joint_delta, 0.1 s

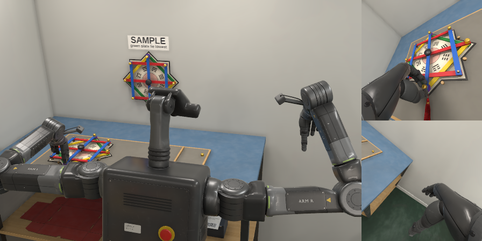R joints 104 81 -29 112 -86 115 -150, 365 -412 278, 0 0 -100, 100 0 0, 96, tips 15 -12 123, 21 106 124, 4 106 125, -13 107 122, -28 104 102. L joints 108 102 -86 110 69 -68 40, 425 567 48, 0 0 -100, -87 -49 0, 9, tips 15 -32 124, 24 -56 125, 7 -56 125, -10 -41 66, -22 -39 60. Torso joints 139. Base. Camera -858 -352 853, 88 26 -39, 28 -96 -3

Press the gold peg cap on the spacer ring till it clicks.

L501501505501503494498491t500491498i499501499m500504499r500500498l501499499 B500500500
